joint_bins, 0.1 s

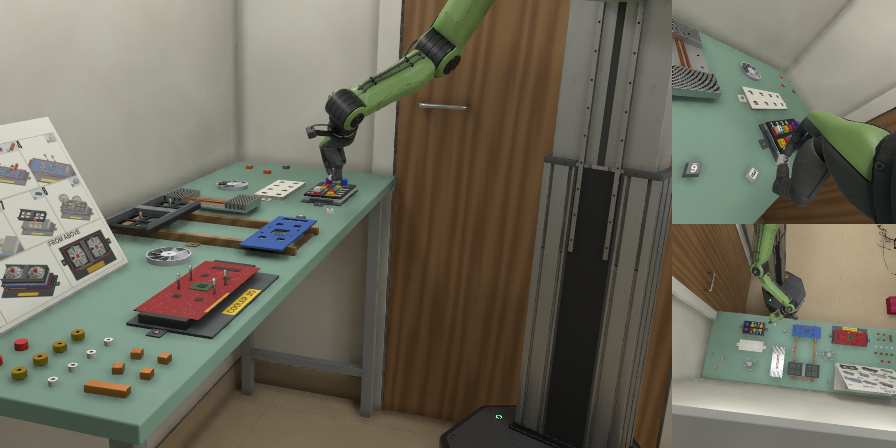R joints -8 34 76 -98 113, 237 -512 85, -21 -1 -98, -51 -85 11, 6, tips 17 32 107, 18 60 108, 7 45 63, -10 43 55. Torso joints 923. Base. Camera 1462 574 454, -72 -63 -28, -67 75 3

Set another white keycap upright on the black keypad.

112 136 135 149 123 0 128 128 128 128 128 128 128 128 128 128 128 128 128 128 128 128
